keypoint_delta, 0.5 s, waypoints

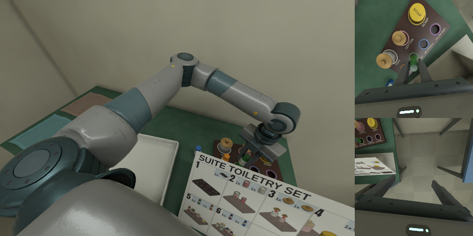R 570 230 -123, 0 100 0, 82 0 -57, 128. L 284 504 238, 0 100 0, 50 0 -87, 29. Base. Head 34 46. Camera 603, 0 72 70, 100 0 0

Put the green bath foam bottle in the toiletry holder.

R500500500500500500500500500 L499514501497500505502500497 B500500500 E499500
